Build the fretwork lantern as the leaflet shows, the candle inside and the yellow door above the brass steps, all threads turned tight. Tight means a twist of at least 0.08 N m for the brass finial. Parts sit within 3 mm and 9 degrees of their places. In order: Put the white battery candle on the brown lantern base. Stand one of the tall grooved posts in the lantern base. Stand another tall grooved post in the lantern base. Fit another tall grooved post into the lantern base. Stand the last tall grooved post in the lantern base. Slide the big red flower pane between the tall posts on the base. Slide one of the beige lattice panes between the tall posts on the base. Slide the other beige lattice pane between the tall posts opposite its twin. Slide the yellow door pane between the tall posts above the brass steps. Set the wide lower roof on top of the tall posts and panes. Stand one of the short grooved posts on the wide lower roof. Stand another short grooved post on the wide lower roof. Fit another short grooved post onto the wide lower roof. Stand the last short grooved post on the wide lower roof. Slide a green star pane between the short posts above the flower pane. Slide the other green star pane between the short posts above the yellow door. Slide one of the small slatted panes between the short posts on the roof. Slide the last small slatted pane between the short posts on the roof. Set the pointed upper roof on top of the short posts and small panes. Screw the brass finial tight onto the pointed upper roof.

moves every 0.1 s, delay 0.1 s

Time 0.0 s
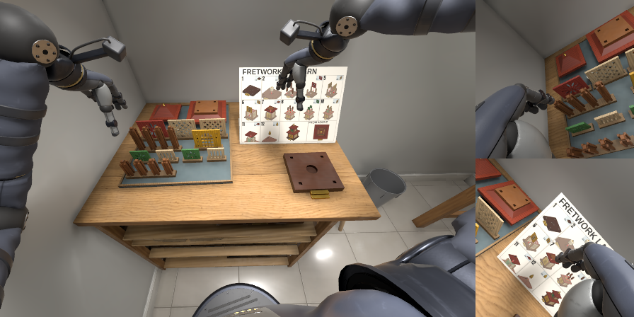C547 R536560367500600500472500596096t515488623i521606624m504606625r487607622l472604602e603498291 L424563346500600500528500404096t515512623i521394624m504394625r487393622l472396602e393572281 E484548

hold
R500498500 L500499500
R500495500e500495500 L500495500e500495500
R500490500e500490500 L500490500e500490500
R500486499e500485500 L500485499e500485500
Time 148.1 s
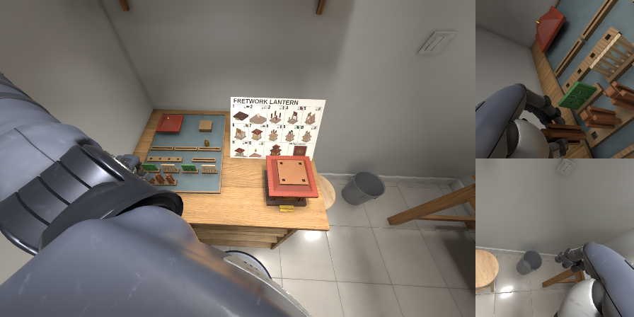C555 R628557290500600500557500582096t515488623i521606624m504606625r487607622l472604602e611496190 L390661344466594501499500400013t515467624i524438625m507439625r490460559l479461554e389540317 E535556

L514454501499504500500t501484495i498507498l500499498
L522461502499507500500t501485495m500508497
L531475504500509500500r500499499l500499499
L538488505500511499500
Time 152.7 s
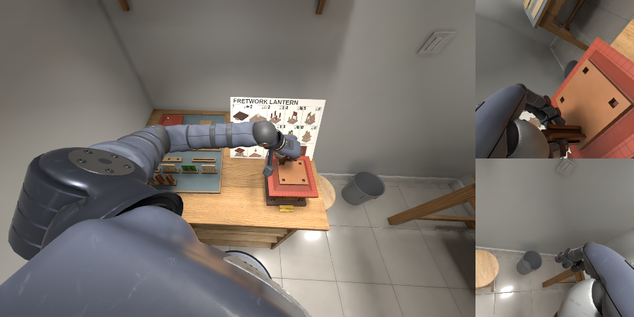C555 R628557290500600500557500582096t515488623i521606624m504606625r487607622l472604602e611496190 L544638347501594535400499505014t515468624i524438625m506439625r490457556l478458551e441598334 E535556

Lt500501500i500499500m500499500
Lt500502500i500497500m500497500
Lt500503500i500496500m500496500
Lt500506500i500494500m500494500r500501502l500501501
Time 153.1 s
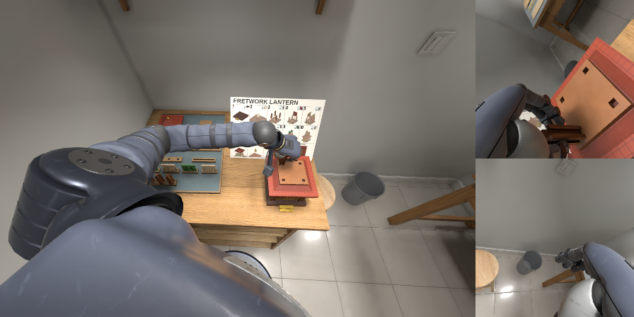C555 R628557290500600500557500582096t515488623i521606624m504606625r487607622l472604602e611496190 L544638347501594535400499505019t515470624i524436625m506436625r490457556l478458551e441598334 E535556

Lt500505500i500496500r501503503l501503503
Lr500502506l501502505
Lr500501504
Lr500500503l500500502
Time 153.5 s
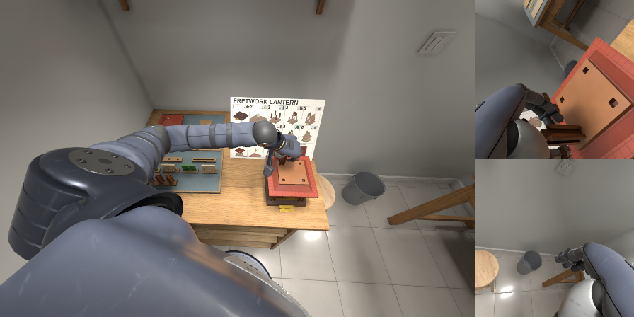C555 R628557290500600500557500582096t515488623i521606624m504606625r487607622l472604602e611496190 L544638347501594535400499505029t515476624i524431625m506431625r490460561l478461555e441598334 E535556

L500494500r500500502l500499503
L500484500r500500502
L500474500r500500502l501500502
L499468500r500500502
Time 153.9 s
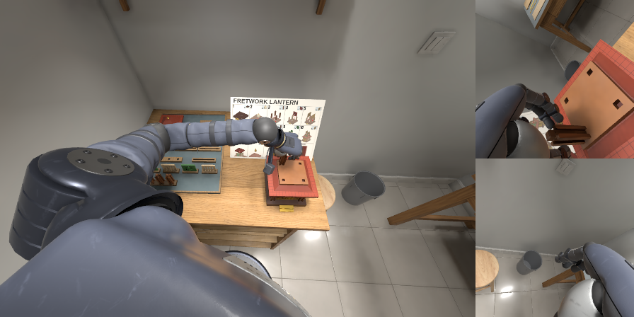C555 R628557290500600500557500582096t515488623i521606624m504606625r487607622l472604602e611496190 L544634347501594535400499505029t515476624i524431625m506431625r490460564l478460558e441597335 E535556

L494470500500499500500t500503500i500497500m500497500r500500502l500500501e498486509
L486478500499496500500l500500501
L475490500499492500500
L462501499499488500500i500499500m500499500
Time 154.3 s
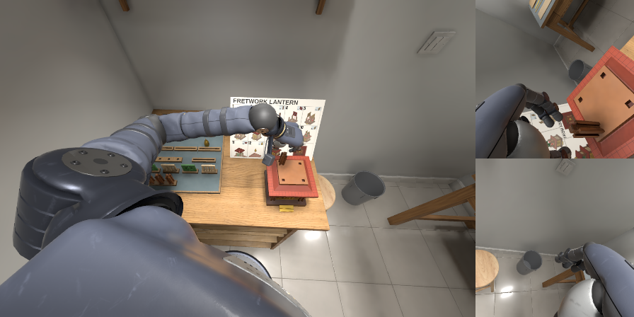C555 R628557290500600500557500582096t515488623i521606624m504606625r487607622l472604602e611496190 L540623347499594535400499501035t515478624i524429625m506428625r490460566l478460559e439592338 E535556

L453507499499485500500
L448511499498483500500
L446513499498482499500
L446513499498482499500
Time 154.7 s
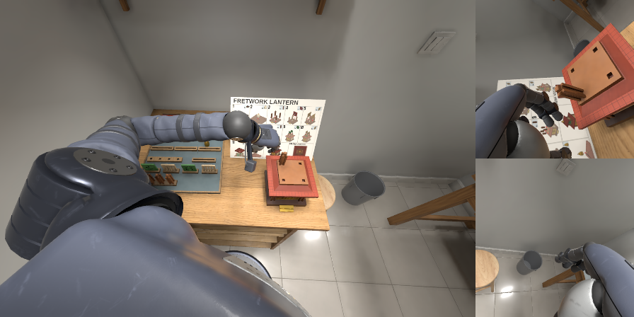C555 R628557290500600500557500582096t515488623i521606624m504606625r487607622l472604602e611496190 L519626347492595532402499478035t515479624i524428625m506428625r490460566l479460559e423589333 E535556

L447513499498482500500
L446513499498482500500
L446513499499482500500
L446512499499482499500
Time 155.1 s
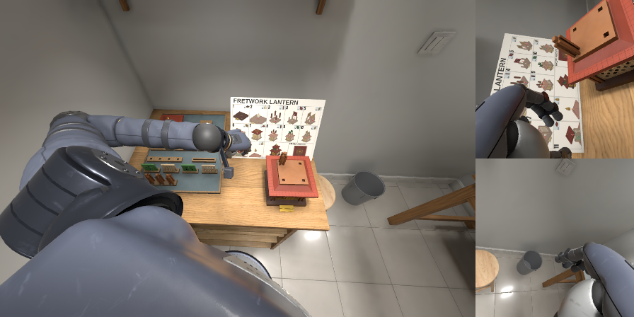C555 R628557290500600500557500582096t515488623i521606624m504606625r487607622l472604602e611496190 L496632346486595526412500453035t515479624i524428625m506428625r490460566l479460559e403578325 E535556

L446513499498482499500
L446513499498482499500
L446513499498482499500
L446513499499482499500
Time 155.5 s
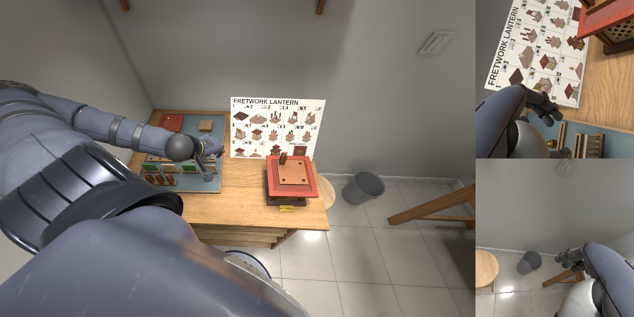C555 R628557290500600500557500582096t515488623i521606624m504606625r487607622l472604602e612496190 L472637345481596520427500431035t515479624i524428625m506428625r490460566l479460559e392556321 E535556

L445513500499482499500
L445512499499482499500
L445512499499481498500
L445513499499481498500
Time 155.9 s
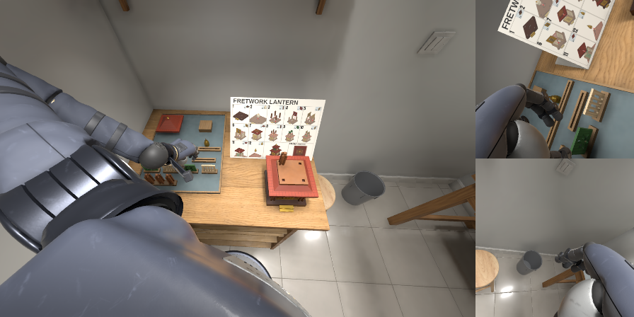C555 R628557290500600500557500582096t515488623i521606624m504606625r487607622l472604602e611496190 L448643345478597513448500415035t515479624i524428625m506428625r490460566l479460559e392537320 E535556

L445513500499482499500
L445513499499482499500
L445513499499482498500
L446513499500482498500
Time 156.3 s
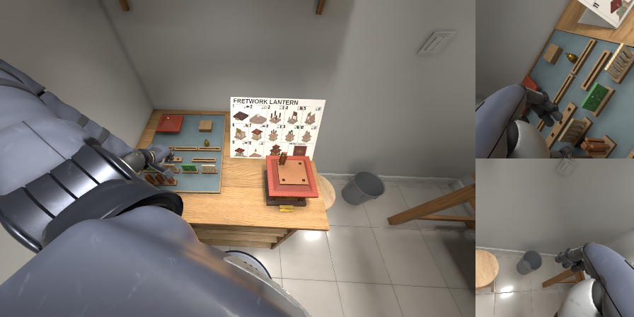C555 R628557290500600500557500582096t515488623i521606624m504606625r487607622l472604602e611496190 L424648344479597506472500404035t515479624i524428625m506428625r490460566l479460559e392530319 E535556

L450514499500483499500
L457517499500485499500
L468519500500489499500
L482520500500494500500
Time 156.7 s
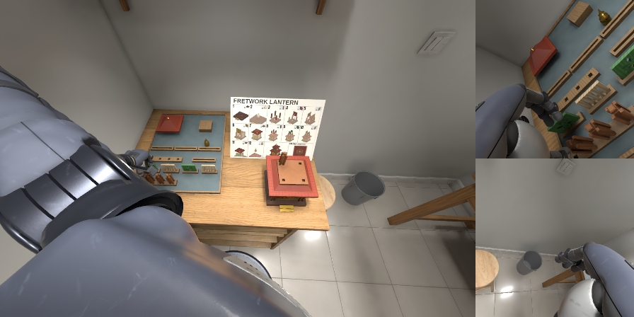C555 R628557290500600500557500582096t515488623i521606624m504606625r487607622l472604602e611496190 L404655344480598501495500400035t515479624i524428625m506428625r490460566l479460559e392530318 E535556

L492515500
hold
hold
hold
